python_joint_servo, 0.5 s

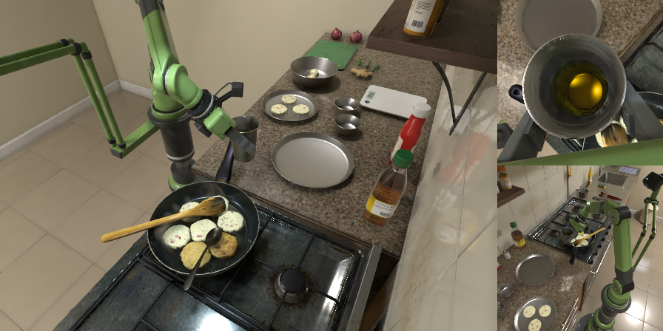R joints 41 24 94 19 79 42, 408 -168 1082, 42 44 -80, 81 -58 11, 64. Camera 704 -659 1561, -36 62 -70, 87 50 -1
arm.servo_j([0.721, 0.417, 1.637, 0.330, 1.376, 0.725])
arm.gripper.move(0.064)

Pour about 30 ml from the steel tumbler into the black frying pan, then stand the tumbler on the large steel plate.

arm.servo_j([0.796, 0.582, 1.439, 0.490, 1.090, 0.727])
arm.gripper.move(0.046)
